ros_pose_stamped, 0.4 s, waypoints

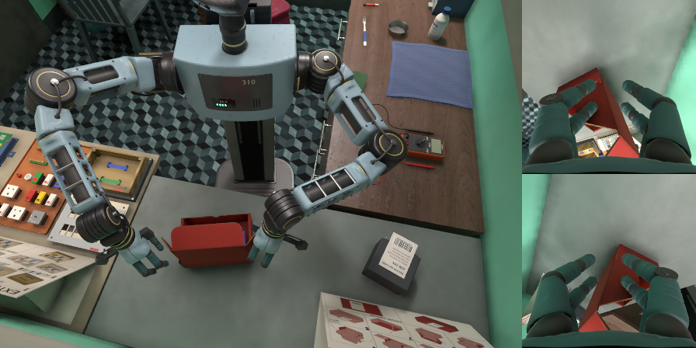R 544 -206 973, 10 27 -96, -85 -48 -23, 35, tips 19 -26 131, 19 26 131, -19 25 131, -19 -26 131. L 518 73 973, 15 -25 -96, 92 -31 23, 35, tips 18 26 131, 19 -25 131, -19 -25 131, -19 26 131. Base. Camera 748 105 1834, -47 -4 -88, -3 100 -3
right_pose: {position: {x: 0.5443, y: -0.2059, z: 0.9733}, orientation: {x: -0.859, y: 0.491, z: 0.021, w: 0.144}}
right_gripper: {position: 0.0352}
right_thumb: {thumb_x: 0.0186, thumb_y: -0.0259, thumb_z: 0.1308}
right_index: {index_x: 0.0186, index_y: 0.0256, index_z: 0.1312}
right_middle: {middle_x: -0.0186, middle_y: 0.0255, middle_z: 0.1313}
right_ring: {ring_x: -0.0186, ring_y: -0.0258, ring_z: 0.1309}
left_pose: {position: {x: 0.5176, y: 0.0730, z: 0.9727}, orientation: {x: 0.808, y: 0.570, z: -0.009, w: 0.147}}
left_gripper: {position: 0.0349}
left_thumb: {thumb_x: 0.0184, thumb_y: 0.0257, thumb_z: 0.1310}
left_index: {index_x: 0.0186, index_y: -0.0254, index_z: 0.1309}
left_middle: {middle_x: -0.0186, middle_y: -0.0252, middle_z: 0.1312}
left_ring: {ring_x: -0.0186, ring_y: 0.0258, ring_z: 0.1312}
base: {forward: 0.0000, left: 0.0000, turn_left: 0.000}

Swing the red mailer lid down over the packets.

right_pose: {position: {x: 0.5328, y: -0.1808, z: 0.9717}, orientation: {x: -0.859, y: 0.490, z: 0.012, w: 0.148}}
right_gripper: {position: 0.0357}
right_thumb: {thumb_x: 0.0188, thumb_y: -0.0266, thumb_z: 0.1307}
right_index: {index_x: 0.0186, index_y: 0.0264, index_z: 0.1307}
right_middle: {middle_x: -0.0186, middle_y: 0.0259, middle_z: 0.1311}
right_ring: {ring_x: -0.0186, ring_y: -0.0250, ring_z: 0.1309}
left_pose: {position: {x: 0.5114, y: 0.0454, z: 0.9710}, orientation: {x: 0.809, y: 0.569, z: 0.000, w: 0.149}}
left_gripper: {position: 0.0350}
left_thumb: {thumb_x: 0.0191, thumb_y: 0.0265, thumb_z: 0.1311}
left_index: {index_x: 0.0186, index_y: -0.0257, index_z: 0.1307}
left_middle: {middle_x: -0.0186, middle_y: -0.0253, middle_z: 0.1311}
left_ring: {ring_x: -0.0186, ring_y: 0.0254, ring_z: 0.1311}
